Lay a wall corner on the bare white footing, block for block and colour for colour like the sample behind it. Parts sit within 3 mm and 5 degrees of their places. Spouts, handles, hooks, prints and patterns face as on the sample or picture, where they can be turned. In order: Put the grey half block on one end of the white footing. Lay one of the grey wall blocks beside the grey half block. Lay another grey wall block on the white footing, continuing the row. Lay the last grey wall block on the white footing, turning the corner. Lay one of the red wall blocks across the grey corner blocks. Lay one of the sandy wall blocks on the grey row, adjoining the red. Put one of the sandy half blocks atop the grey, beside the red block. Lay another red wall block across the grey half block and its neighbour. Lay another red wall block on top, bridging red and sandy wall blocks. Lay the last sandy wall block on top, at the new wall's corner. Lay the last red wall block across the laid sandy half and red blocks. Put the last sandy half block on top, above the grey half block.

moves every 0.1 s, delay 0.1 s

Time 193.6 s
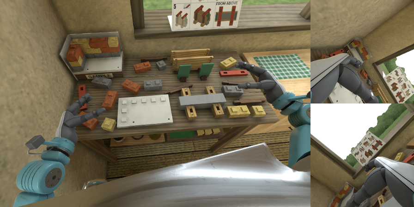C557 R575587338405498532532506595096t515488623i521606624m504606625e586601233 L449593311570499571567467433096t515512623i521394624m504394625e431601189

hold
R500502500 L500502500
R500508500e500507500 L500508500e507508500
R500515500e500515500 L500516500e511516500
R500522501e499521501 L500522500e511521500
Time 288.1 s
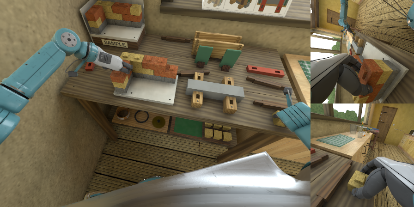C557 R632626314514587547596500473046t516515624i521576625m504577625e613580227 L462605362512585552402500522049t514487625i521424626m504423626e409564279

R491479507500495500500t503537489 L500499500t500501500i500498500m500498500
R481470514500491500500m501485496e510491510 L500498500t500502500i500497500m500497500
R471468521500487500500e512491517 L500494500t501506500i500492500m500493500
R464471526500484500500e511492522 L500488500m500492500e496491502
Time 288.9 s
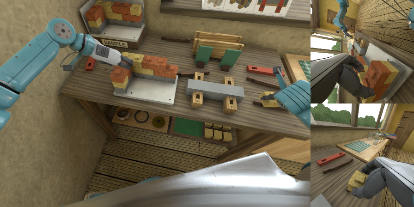C557 R609607330497587549600499508046t516515625i520576625m504576625e621574242 L462593360512585552402500522064t515494625i521414626m504414626e404558279

R456485525500480501500e504493531 L504501457
R456486524500480500500e502494532 L504518456
R455488524500480500500e498497532 L504526461
R455488524501481501500e495499532 L503526468
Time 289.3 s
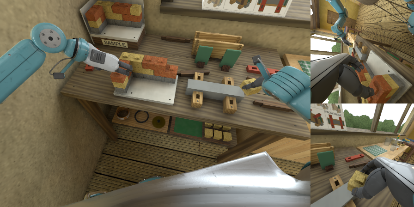C557 R590601341483587546593499536046t516515625i520576625m504576625e621572257 L464594342511585552402500522064t515493625i521414626m504414626e393563268

R455489523501481501500 L502521477
R455491522500480501500 L501516485
R454492522500480500500 L501509492
R454493521500480500500t502537489m500485496
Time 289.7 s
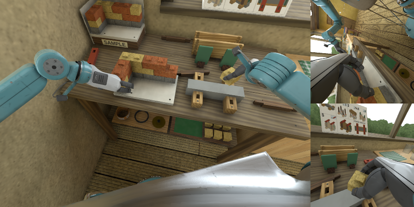C557 R570597350470587539579500561046t516515625i520576625m504576625e616574269 L465602334512585552402500522064t515493625i521414626m504414626e391567263

R453493521500481501500
R453494521500481501500
R453495521500480501500
R454496520500480501500
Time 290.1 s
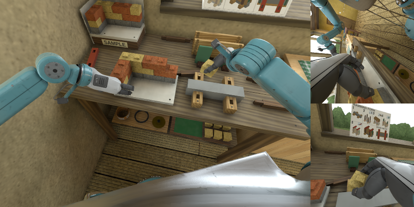C557 R550594359461587529559500581046t515515625i520576625m503576625e606578281 L465603333512585552402500522064t515493625i521414626m504414626e391567263

R454498520501480501500e476502524
R453500520501481500500e475500524
R457503518500483500500
R463507515500485501500
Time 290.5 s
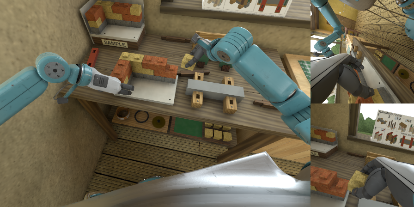C557 R530594367454587517534499594046t515515625i520576625m503576625e595579292 L465603333512585552402500522064t515493625i521414626m504414626e391567263

R474510511500489501500
R487511505500494501500
R496509501
hold
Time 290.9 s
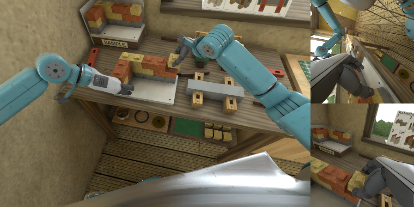C557 R521598370452587510521500598046t515515625i520576625m503576625e591580294 L465603333512585551402500522064t515493625i521414626m504414626e391567263

hold
hold
R497503501
R495507501
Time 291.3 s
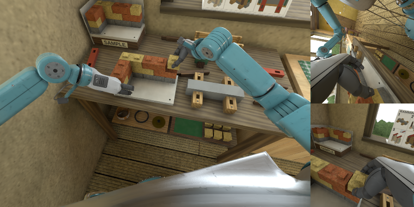C557 R520599370452587510521500598046t515515625i520576625m503576625e590581294 L465603333512585552402500522064t515493625i521414626m504414626e391567263

R495508500t501537489i501475494
R498507500
R500507500
R500507500
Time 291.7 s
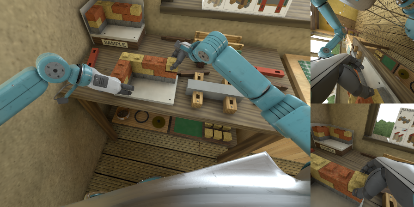C557 R519603371452587510521500598046t513515624i522575625m504577626e589582293 L465603333512585552402500522064t515493625i521414626m504414626e391567263

R500505500
R500504500t505538489i498477494
hold
hold
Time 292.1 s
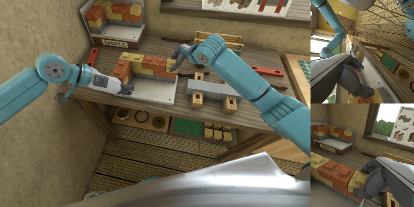C557 R519604371451587510521500598046t514515624i522576625m504577626e589583293 L465603333512585552402500522064t515493625i521414626m504414626e391567263

hold
hold
hold
Rt503536490m500486496
Rt501518497i500489498m500493498
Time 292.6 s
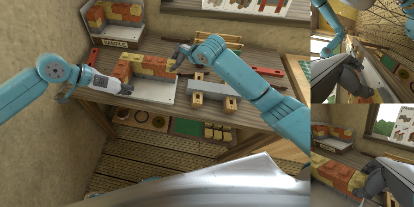C557 R519604371451587510521500598047t515515624i521576625m503576626e589583293 L465603333512585552402500522064t515493625i521414626m504414626e391567263

Rt500499500i500501500m501500500
R500500500m500501500
R500499500t500499500i500502500m500502500
R500498500t500499500i500502500m500502500
R500496500t500497500i500503500m500503500
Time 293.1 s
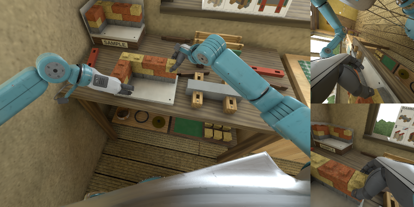C557 R519604371452587510521500598052t515512625i521579625m504579626e589582293 L465603333512585552402500522064t515493625i521414626m504414626e391567263

R501490499t500492500i500508500m500508500
R502483498t500489500i500513500m500512500
R504471496t500490500i500512500m500512500
R507461493
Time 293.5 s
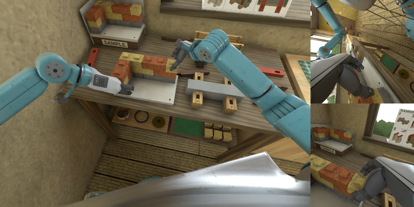C557 R520597370451587511521500598073t515502625i521590626m504590626e590580294 L465603333512585552402500522064t515493625i521414626m504414626e391567263

R509454491t500498500
R509453490e509480512
R508457491
R507465493
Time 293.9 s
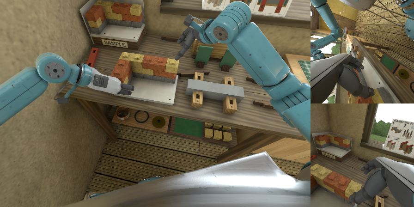C557 R523578366452587511521500598078t515500625i521593626m504593626e593573299 L465603333512585552402500522064t515493625i521414626m504414626e391567263

R505476495500499500500
R503485497
R501493499
hold
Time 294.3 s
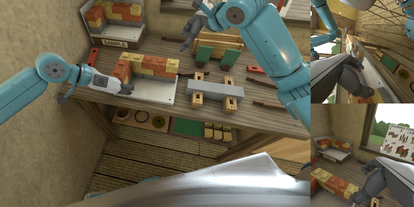C557 R525570364451587510520500598078t515500625i521593626m504593626e594570301 L465603333512585552402500522064t515493625i521414626m504414626e391567263

hold
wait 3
R500501500
hold
hold
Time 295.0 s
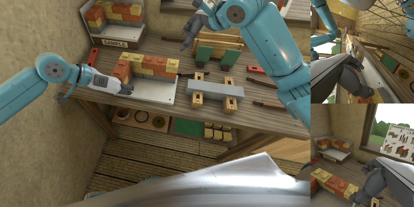C557 R525570364451587510520500598078t515500625i521593626m504593626e594570300 L465603333512585552402500522064t515493625i521414626m504414626e391567263

hold
L501495496t500506500i500493500m500494500
L502489491t500508500i500491500m500492500
L504480484
L506473477
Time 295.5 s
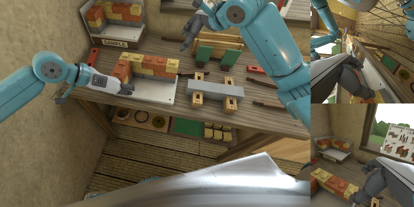C557 R525570364451587510520500598078t515500625i521593626m504593626e594570300 L466598330512585552402500522078t515499625i521406626m504407626e389566262

L507469473
L507468473
L506472476
L506476480
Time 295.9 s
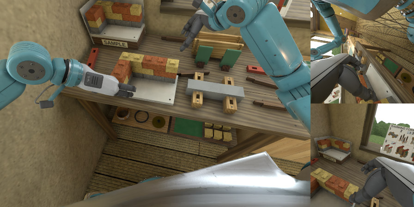C557 R525570364451587510520500598078t515500625i521593626m504593626e594570300 L469585319512585552402500522080t515501625i521406626m504406626e385561261

L504484486
L502490492
L501495496
hold
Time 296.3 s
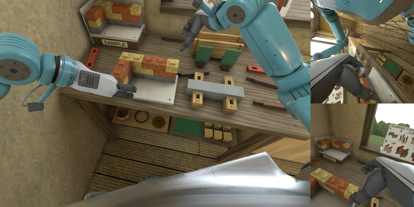C557 R525570364451587510520500598078t515500625i521593626m504593626e594570300 L470580314512585552402500522080t515501625i521406626m504406626e384559261

hold
hold
hold
hold
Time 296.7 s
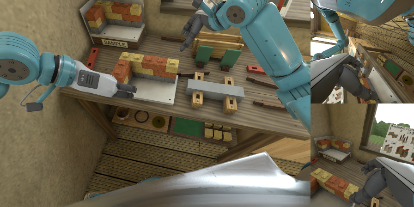C557 R525570364451587510520500598078t515500625i521593626m504593626e594570300 L470580314512585552402500522080t515501625i521406626m504406626e384559261

hold
hold
hold
hold
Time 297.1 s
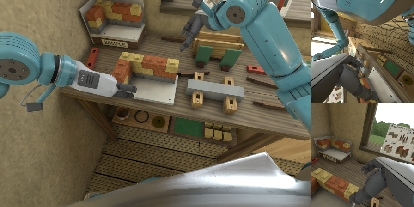C557 R525570364451587510520500598078t515500625i521593626m504593626e594570300 L470580314512585552402500522080t515501625i521406626m504406626e384559261

done
